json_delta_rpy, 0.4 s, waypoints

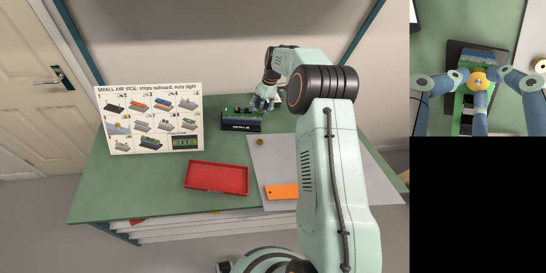R 649 -114 104, -1 0 -100, -87 48 1, 23, tips 0 -19 146, 17 10 146, -15 13 147. Base. Head -5 52. Camera 44 203 700, 61 -5 -79, -9 -100 0

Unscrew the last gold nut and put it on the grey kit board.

{"arm": {"position": {"x": 0.0, "y": 0.1, "z": 2.6}, "rotation": {"roll": -0.6, "pitch": -0.1, "yaw": -19.1}, "grip": 0.22, "thumb": {"thumb_x": 0.0, "thumb_y": -5.1, "thumb_z": 0.4}, "index": {"index_x": 4.2, "index_y": 2.5, "index_z": 0.5}, "middle": {"middle_x": -5.1, "middle_y": 2.4, "middle_z": 0.5}}, "base": {"forward": 0.0, "left": -0.1, "turn_left": 0.0}}
